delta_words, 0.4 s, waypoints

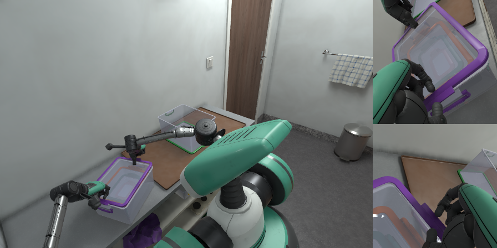R -308 719 801, -7 100 2, -8 -2 100, 13, tips 18 26 107, 18 63 108, 7 45 63, -10 43 56, -22 41 51. L -399 717 546, -7 100 3, -33 1 -94, 9, tips 18 -30 107, 18 -64 108, 6 -45 63, -10 -43 56, -22 -42 51. Base. Camera 866, -3 54 84, 100 6 0

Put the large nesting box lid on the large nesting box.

R right 5 away 3 tipaway 1 cw 1 tipleft 1 close 13t497504496i501494498m500499500r500499500l500500500 L left 3 down 1 away 2 cw 1 tipleft 1 close 9t500495498i502509495m500500501r500500500l501500501 B500500500
